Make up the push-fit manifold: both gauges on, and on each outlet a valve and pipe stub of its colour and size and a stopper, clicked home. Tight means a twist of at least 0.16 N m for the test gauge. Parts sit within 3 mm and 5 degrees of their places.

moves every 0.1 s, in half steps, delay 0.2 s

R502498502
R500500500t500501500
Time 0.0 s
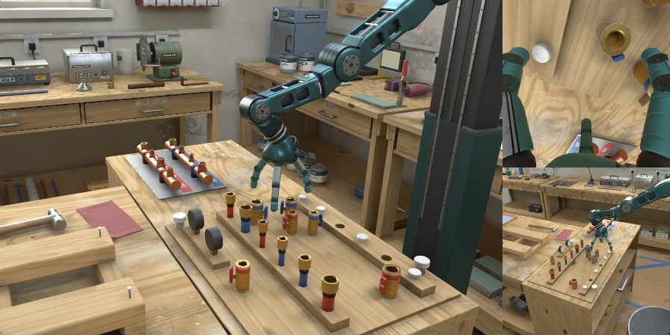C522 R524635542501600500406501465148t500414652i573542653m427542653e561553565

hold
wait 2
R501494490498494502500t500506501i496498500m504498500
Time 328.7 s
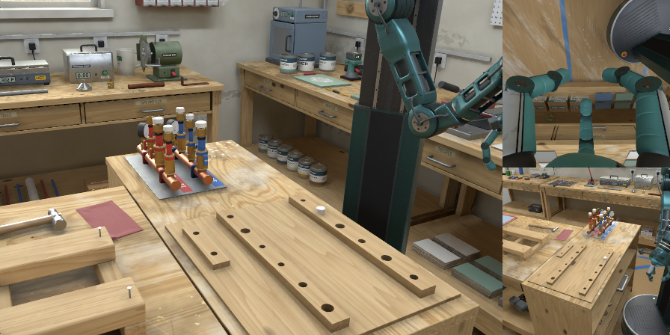C522 R661605521499600499502501600050t500467652i529517653m471517652e628592575

R517506522500492500500
R507504509
hold
R500500500
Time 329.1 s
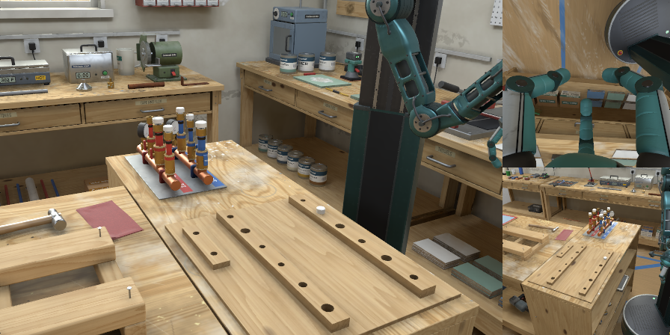C522 R668607529499600500492500600050t500467652i529517653m471517652e630594579

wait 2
B500500496
B500500488
B500500477
B500500467
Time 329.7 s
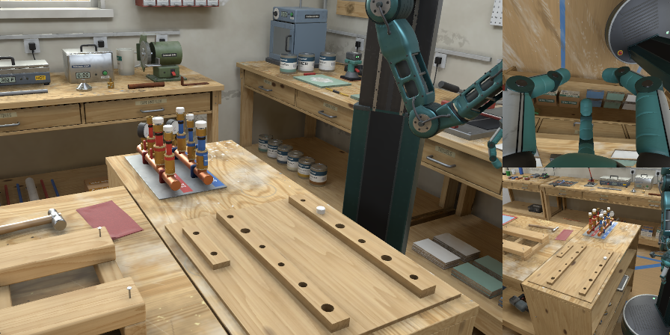C522 R668607530500600500491500600050t500467652i529517653m471517652e630594580

R498500498 B500500458
B500500451
B500500443
R498500500 B500500436
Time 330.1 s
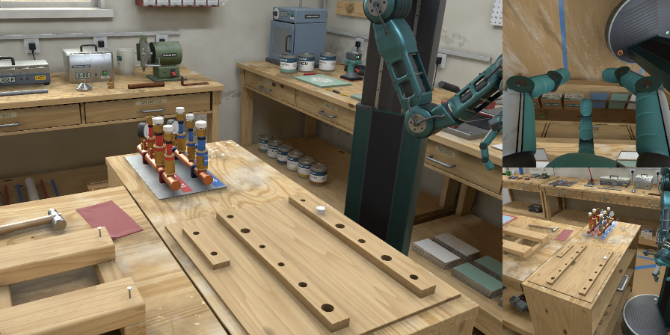C522 R660607525500600500500500600050t500467652i529517653m471517652e626594578

B500500430
B500500425
B500500421
B500500417
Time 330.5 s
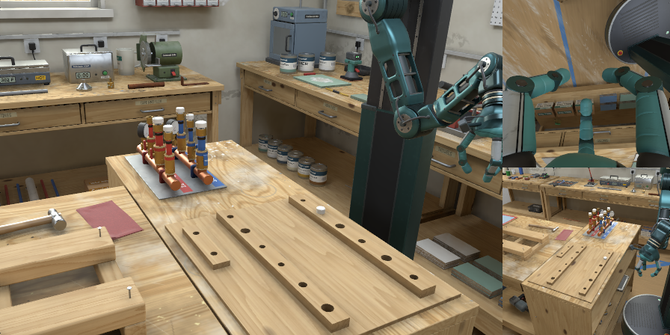C522 R641607517500600500517500598050t500467652i529517653m471517652e617594576

B500500415
B500500413
B500500413
B500500413
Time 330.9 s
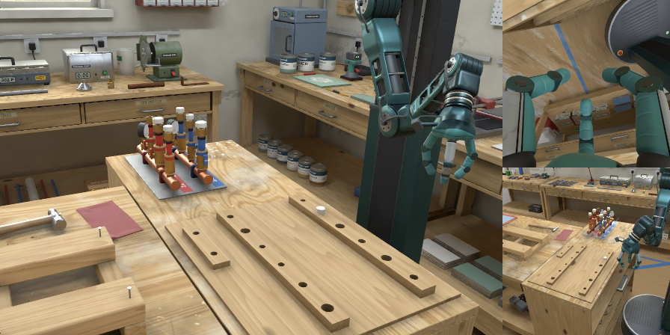C522 R616607513500600500540500592050t500467652i529517653m471517652e606594575

B500500415
B500500419
B500500423
B500500428
